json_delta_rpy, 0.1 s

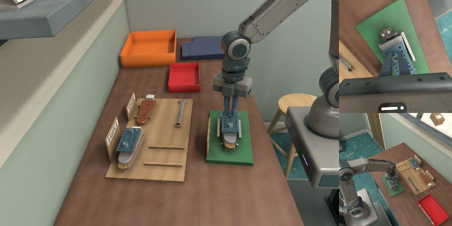R 420 61 87, 0 0 -100, -89 45 0, 13. Base. Camera 525 823 617, 11 -81 -58, -99 -8 -7

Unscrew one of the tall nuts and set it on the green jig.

{"arm": {"rotation": {"roll": 0.0, "pitch": 0.0, "yaw": 12.1}, "grip": 0.06}}
